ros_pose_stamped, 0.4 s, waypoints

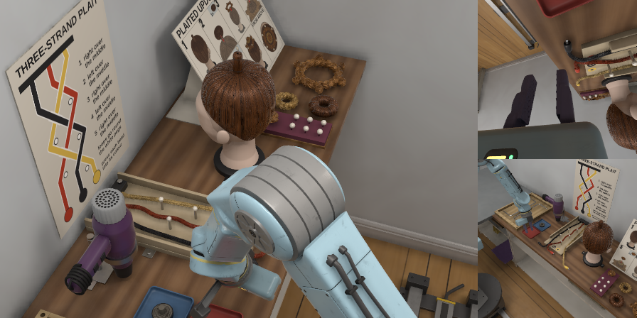R 447 -270 105, -7 -40 -91, 99 -15 -1, 28. Camera 213 360 1056, 26 -67 -69, -94 -35 -1
pose: {position: {x: 0.4474, y: -0.2696, z: 0.1051}, orientation: {x: 0.741, y: 0.638, z: -0.159, w: 0.133}}
gripper: {position: 0.0283}

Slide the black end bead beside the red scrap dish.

pose: {position: {x: 0.4682, y: -0.3255, z: 0.0380}, orientation: {x: 0.726, y: 0.656, z: -0.157, w: 0.135}}
